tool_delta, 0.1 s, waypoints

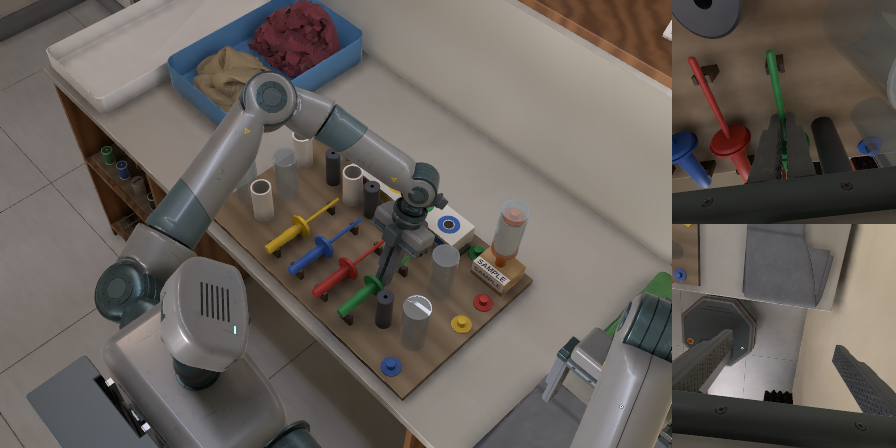R 342 984 403, 0 100 0, 68 0 -74, 128. L 99 1395 911, -24 94 -23, 68 0 -73, 7. Base. Camera 1461, 0 80 60, 100 0 0

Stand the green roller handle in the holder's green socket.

R500500500500500500500 L487499458499510504493 B500500500
